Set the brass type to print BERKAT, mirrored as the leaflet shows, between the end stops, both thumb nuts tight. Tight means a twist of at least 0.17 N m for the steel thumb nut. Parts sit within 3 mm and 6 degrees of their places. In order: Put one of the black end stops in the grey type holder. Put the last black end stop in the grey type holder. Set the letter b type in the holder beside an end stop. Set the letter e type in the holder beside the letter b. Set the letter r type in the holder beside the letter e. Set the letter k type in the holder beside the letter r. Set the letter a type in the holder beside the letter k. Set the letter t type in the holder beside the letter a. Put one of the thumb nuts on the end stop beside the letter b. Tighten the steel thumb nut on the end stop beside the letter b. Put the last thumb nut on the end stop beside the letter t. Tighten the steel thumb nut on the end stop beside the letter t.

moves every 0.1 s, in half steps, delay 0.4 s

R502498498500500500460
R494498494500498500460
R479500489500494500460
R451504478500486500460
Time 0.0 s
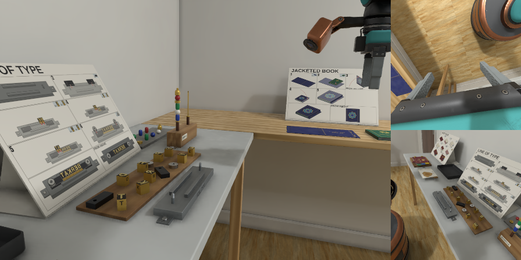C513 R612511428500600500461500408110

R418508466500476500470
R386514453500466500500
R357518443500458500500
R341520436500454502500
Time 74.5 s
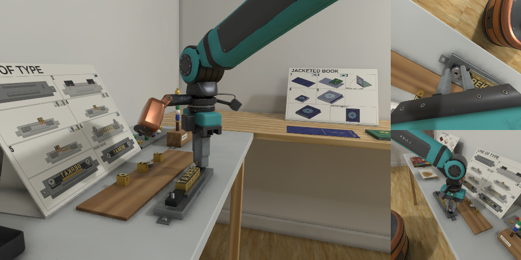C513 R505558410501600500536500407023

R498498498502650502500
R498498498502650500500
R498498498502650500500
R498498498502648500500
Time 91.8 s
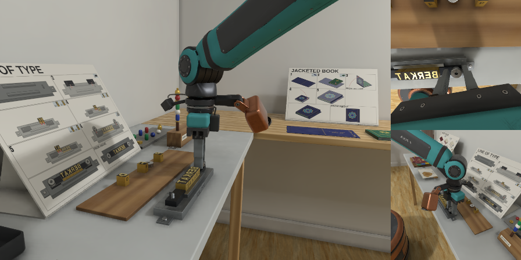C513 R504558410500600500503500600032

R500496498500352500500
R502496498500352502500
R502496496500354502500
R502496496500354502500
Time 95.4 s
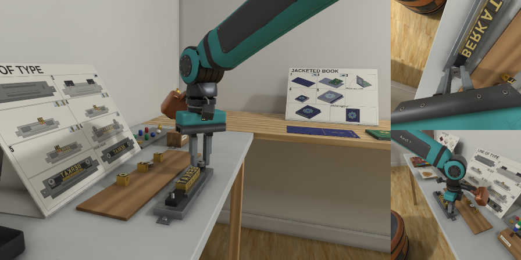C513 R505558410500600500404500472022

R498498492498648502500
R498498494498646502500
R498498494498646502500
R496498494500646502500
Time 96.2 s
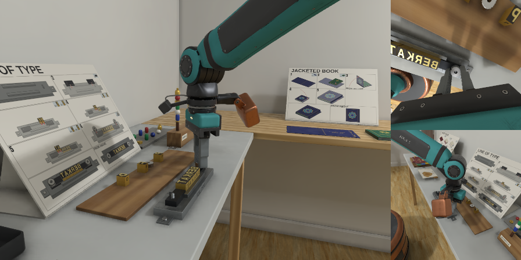C513 R505558410500600501478499598022

hold
hold
hold
hold
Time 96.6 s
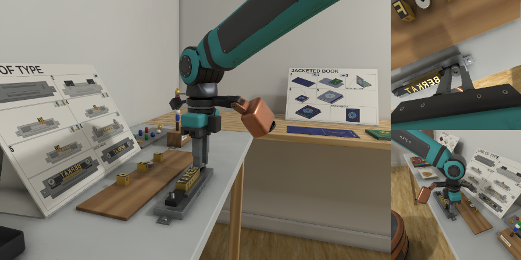C513 R505558409501600501555499584022

R496498496500498502510
hold
hold
R502496498
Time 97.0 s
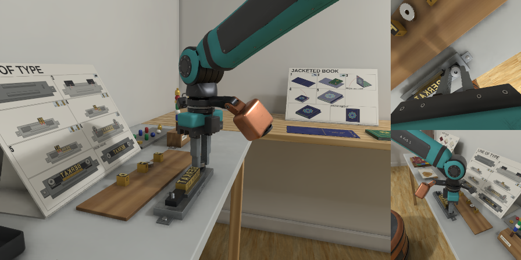C513 R505558409501600500568499573022

R504496498500492502500
R502496498500456502500
R500496498500412500500
R500496498500374500500
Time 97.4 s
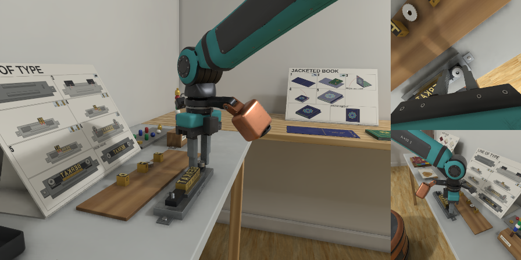C513 R504558409501600500567499574032

R500496498500358500500
R502496498500354500500
R502496498502352500500
R502498498502352500500
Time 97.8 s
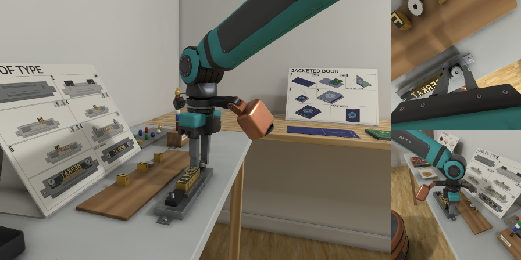C513 R504558409500600500553500585032

R500498498502352500500
R500498498500352500500
R500496498500352500500
R502496498500354502500
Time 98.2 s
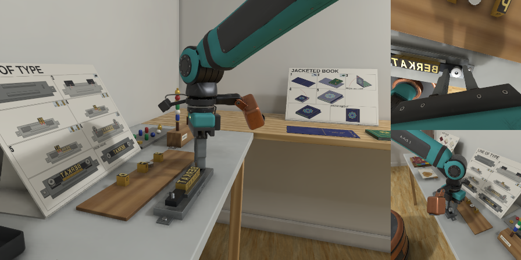C513 R504558409500600500477500597032

R502496498500354502500
R502496498500354502500
R502498498502352502500
R500498498502352502500
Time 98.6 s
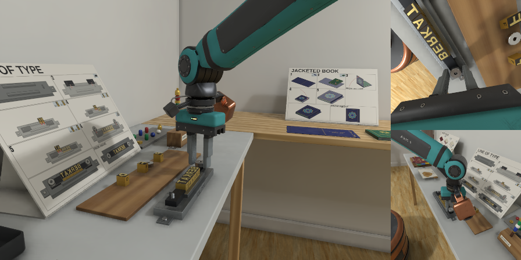C513 R504558409500600500413501549032

R502498496500352500500
R500496498500354500500
R500496498500354500500
R500496498500354500500
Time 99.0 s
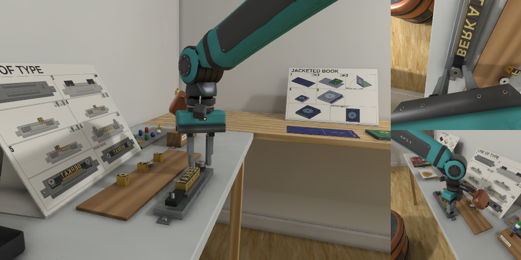C513 R504558409500600500404500471032

R502496498500352500500
R502498498500352500500
R502498498498352500500
R502498498498358500500
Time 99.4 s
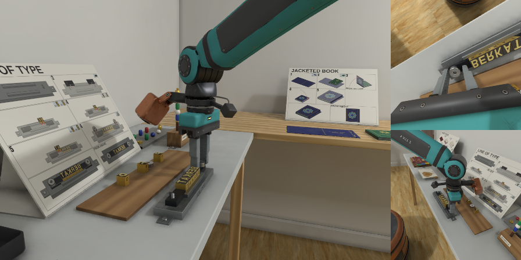C513 R504558409500600500456500410032

R500496498498394500500
R500496498500438500468
hold
hold
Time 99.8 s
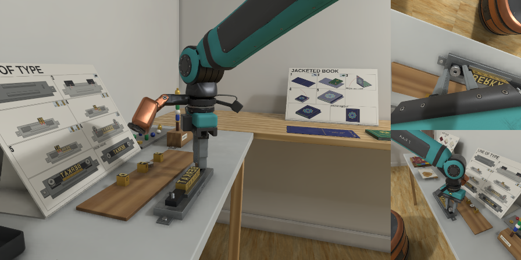C513 R504558409500600501535501406032

hold
R502498498500506500500
R502498498500542500500
R502498498500586500500
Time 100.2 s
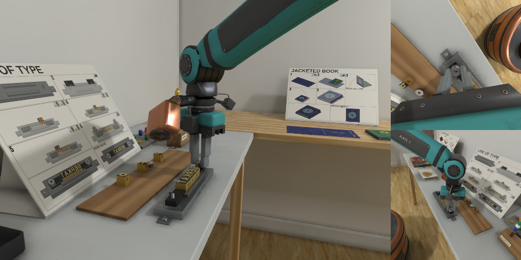C513 R504558409500600500574500432022

R502498498500624500500
R502498498500642500500
R502498496500650500500
R502498496500650500500
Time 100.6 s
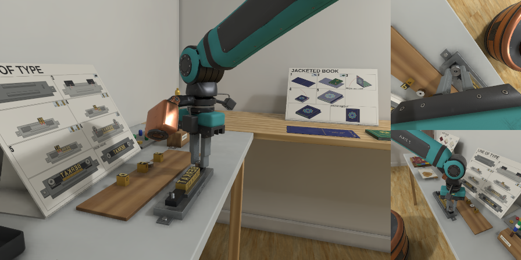C513 R504558409500600500567500426022

R502498496500652500500
R502498494500650500500
R502498494500650500500
R502498494500650500500
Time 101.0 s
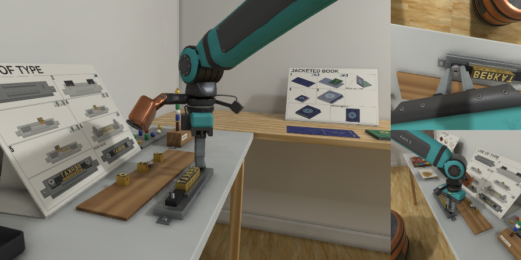C513 R504558410500600500497500400022

R502498492500652500500
R502498492500652500500
R502498492500652500500
R500498492498650502500
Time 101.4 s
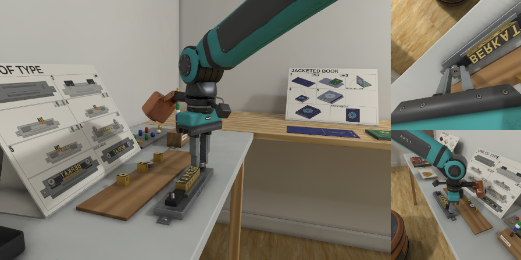C513 R504558410500600500425500434022

R500498492498650502500
R498498492498650502500
R498498492498650502500
R496498492498650502500
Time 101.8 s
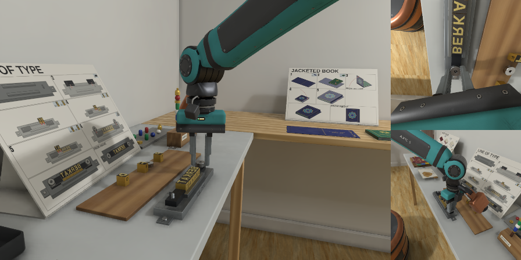C513 R505558410500600501401500512022

R496498492498650502500
R496498492498646502500
R496498494498610502500
hold
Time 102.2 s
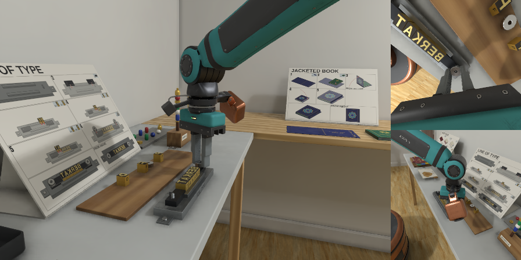C513 R505558410500600501441499581022

R494498494498526502500
hold
hold
hold
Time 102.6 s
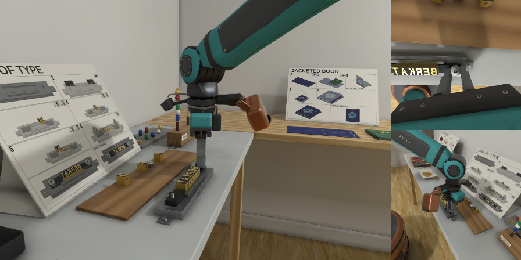C513 R505558410501600501510499600022

R496498496500520502500
R496498496500534502500
R496498496500534502500
hold
hold
